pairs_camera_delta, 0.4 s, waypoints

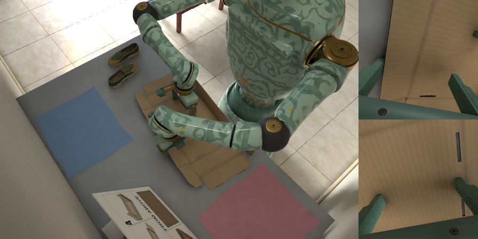R 15 -44 1097, -2 52 85, -51 -74 44, 110. L 1 88 996, 20 40 90, 83 -56 6, 100. Base. Camera 926, 2 -52 -85

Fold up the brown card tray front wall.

R: position x=+1 y=+5 z=+12 rotation rx=+1.2 ry=+0.0 rz=-0.4 grip=+1 | L: position x=+5 y=-7 z=-7 rotation rx=+0.1 ry=+0.0 rz=+0.0 grip=-1 | base forward=+0 left=+0 turn_left=+0.0
